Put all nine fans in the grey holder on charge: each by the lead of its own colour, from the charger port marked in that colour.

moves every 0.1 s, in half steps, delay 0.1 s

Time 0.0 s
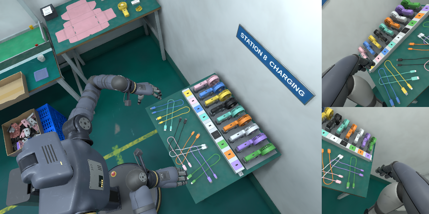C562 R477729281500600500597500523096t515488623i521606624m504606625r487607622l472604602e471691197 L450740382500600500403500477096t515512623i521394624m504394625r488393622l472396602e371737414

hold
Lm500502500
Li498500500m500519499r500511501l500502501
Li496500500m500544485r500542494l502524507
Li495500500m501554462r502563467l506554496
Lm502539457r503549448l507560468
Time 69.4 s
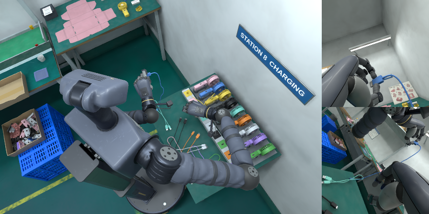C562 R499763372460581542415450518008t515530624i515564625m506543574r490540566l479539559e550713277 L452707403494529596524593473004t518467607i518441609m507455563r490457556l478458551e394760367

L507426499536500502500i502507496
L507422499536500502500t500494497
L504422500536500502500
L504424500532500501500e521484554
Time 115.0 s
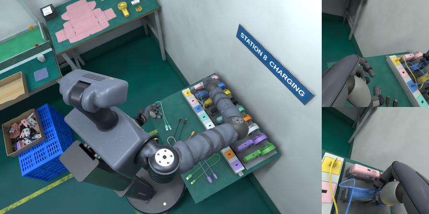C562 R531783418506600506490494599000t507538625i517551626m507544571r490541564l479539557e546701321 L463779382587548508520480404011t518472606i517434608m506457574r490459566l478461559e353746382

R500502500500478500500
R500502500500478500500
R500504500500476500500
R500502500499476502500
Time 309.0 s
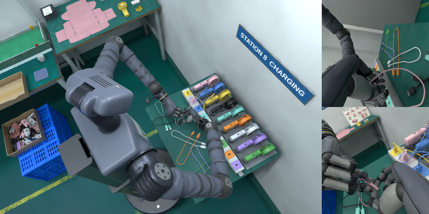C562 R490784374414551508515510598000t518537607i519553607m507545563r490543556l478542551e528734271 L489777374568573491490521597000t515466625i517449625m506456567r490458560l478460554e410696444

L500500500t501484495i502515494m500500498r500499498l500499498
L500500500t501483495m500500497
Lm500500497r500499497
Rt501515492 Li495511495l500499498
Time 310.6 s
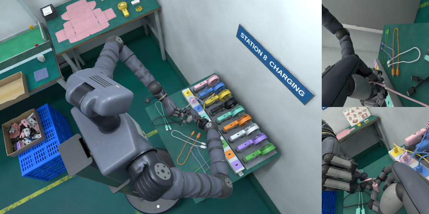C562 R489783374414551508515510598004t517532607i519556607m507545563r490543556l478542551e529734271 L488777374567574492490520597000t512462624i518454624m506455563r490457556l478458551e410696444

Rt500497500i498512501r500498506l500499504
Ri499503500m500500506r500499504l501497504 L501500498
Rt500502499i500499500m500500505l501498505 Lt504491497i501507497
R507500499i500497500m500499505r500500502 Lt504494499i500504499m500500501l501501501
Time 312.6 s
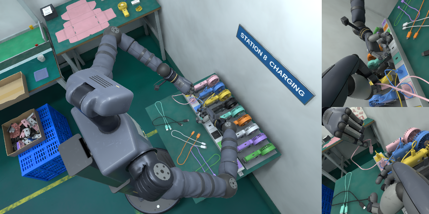C562 R512779372414551508515510598011t517529606i517566608m507543574r490540566l478539560e532729271 L507765406542589519439513578000t512462625i518454624m506456567r490458559l478460554e412682446

L548502561499468517500e536498496
L550506562500466515500e546494493
L549510559500466515500e547498491
L547514559498470514500t504490497i501505498m500500499
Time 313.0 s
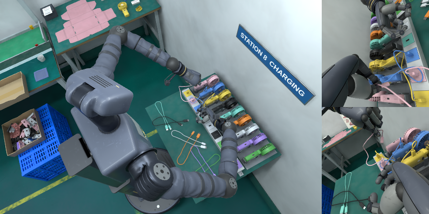C562 R512779372414551508515510598011t517529606i517566608m507543574r490540566l478539560e532729271 L516766420525593526420505560000t512462625i518455624m506456567r490458559l478460554e420682445

L545522553498472514500t504489496i501506497r500499499l501499499
L540528545500478511500t504488496i501508497m500499498r500499498
L531532530501486507500t504487496i501508496m500499498l500499498
L518526518t505485496i501509496m500499498r500499498
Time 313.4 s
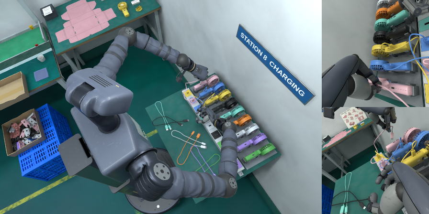C562 R512779372414551508515510598011t517529606i517566608m507543574r490540566l478539560e532729271 L525771430511595528410497544000t511462624i518455623m506455565r490457558l479459553e431683442

L508512508t505487497i501508497m500500498
Lt505493498i499505498m500500499
Lt504495499i498503499m500501501r500501501l501500501
Lm500501503r500501502l501501502
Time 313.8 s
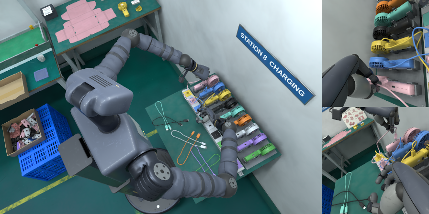C562 R512779372414551508515510598011t517529606i517566608m507543574r490540566l478539560e532729271 L527774432510595529409496542000t510460624i518455623m506455563r490457556l478458551e435685441

Li500503499
Lm500500502
Lr500501501l500500501
hold
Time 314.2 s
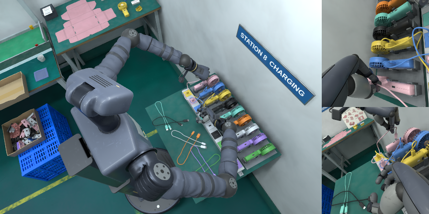C562 R512779372414551508515510598011t517529606i517566608m507543574r490540566l478539560e532729271 L527774432510595529410496542000t510460625i518455624m506456566r490458558l479459553e435685441

hold
hold
L484494502
L468486504
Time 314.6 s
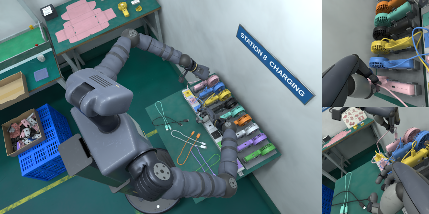C562 R512779372414551508515510598011t517529606i517566608m507543574r490540566l478539560e532729271 L526774432510595529410496543000t510460625i518455624m506456566r490459559l479459554e435685441

L455482505
L445480503
L440482499500498494500
L440484494501496487500
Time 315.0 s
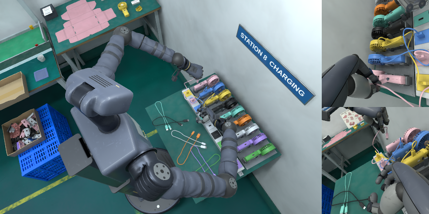C562 R512779372414551508515510598011t517529606i517566608m507543574r490540566l478539560e532729271 L516770433511595529409497542000t510460625i518455624m506456566r490459559l479459554e425683444

L440488492500494478500t506493498i501504498
L444488489502492470500i501503499
L447490487501490466500t506492498i501505498
L453492487502490464500t506491497i501506497m500500499r499499499l500500499
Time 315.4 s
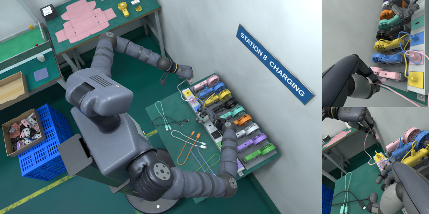C562 R512779372414551508515510598011t517529606i517566608m507543574r490540566l478539560e532729271 L504767431526591531408513537000t510460624i518454624m506456566r490459559l479459554e403690446

L460494487501492466500t506490497i501508497m500500498r499499498e417546476
L465496485500494470500t506489497i501508497l500499498
L468498482499494471500t506488496i501509496m500499498r500499498
L467500480496494472500i501510495
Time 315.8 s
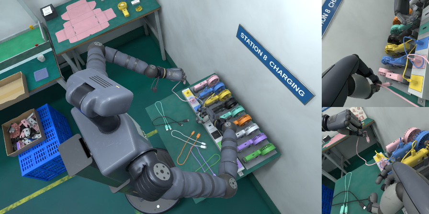C562 R512779372414551508515510598011t517529606i517566608m507543574r490540566l478539560e532730271 L496765427545583533412535532000t510459624i519455624m506456565r490458557l478459552e384700441

L466500477495494472500l500500499
L462502471490492472500m500500499
L460504461485490474500i501507497e454526465
L464504452478490480500r500500499e469514476
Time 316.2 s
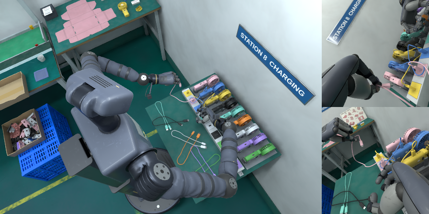C562 R512779372414551508515510598011t517529606i517566608m507543574r490540566l478539560e532730271 L488765422560574532420554525000t509460624i518458622m506455563r490457556l478458551e371708433

L469504446472490488500
L476504442470488498500t507489497i501505498
L483506441469488507500t507493498i500502499
L491506440469490513500t507494499i500501500m500501502r500500502l501500501
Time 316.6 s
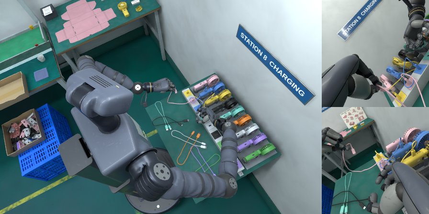C562 R512779372414551508515510598011t517529606i517566608m507543574r490540566l478539560e532730271 L482766409562575522422563505000t509459624i519458623m506455563r490457556l478459551e366710429

L496506438472490514500m500501503r500501502l501501502
L503506436477490514500r500501502l501501502
L508506438481492514500t506494499m500500502r500501502
L512506444486494512500l500500501
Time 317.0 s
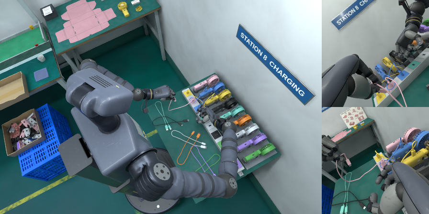C562 R512779372414551508515510598011t517529606i517566608m507543574r490540566l478539560e532730271 L481768395553584510417554487000t509460624i518456623m506456566r490458558l479460553e368716427

L515504450491496507500
L513502458495498502500
L511502470e517526490
L506500485
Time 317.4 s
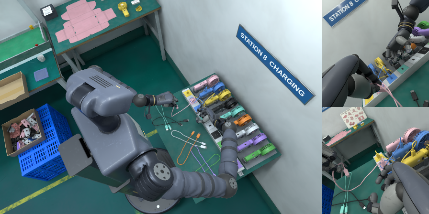C562 R512779372414551508515510598011t517529606i517566608m507543574r490540566l478539560e532730271 L484769385549587506415549482000t509459624i518455623m506456566r490459559l478459554e373725423

hold
hold
hold
hold
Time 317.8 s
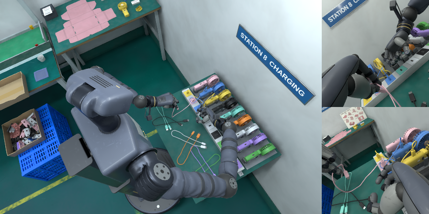C562 R512779372414551508515510598011t517529606i517566608m507543574r490540566l478539560e532730271 L485769384549587506415549482000t509459624i518455623m506456566r490459559l478459554e374727423

hold
R485496500500514504500
R470492500501526509500
R463494500501532509500
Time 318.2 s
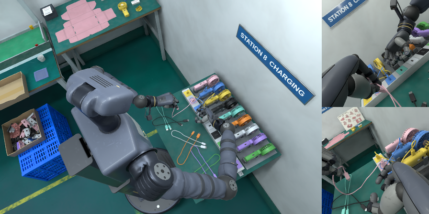C562 R509779372414549514522510597011t517529606i517566608m507543574r490540566l478539560e532730269 L485769384549587506415549482000t509459624i518455623m506456566r490459559l478459554e374727423

R464494502501536509500
R468498504500536511500
R469500507500534511500e497496475
R469502511500534511500e511484489
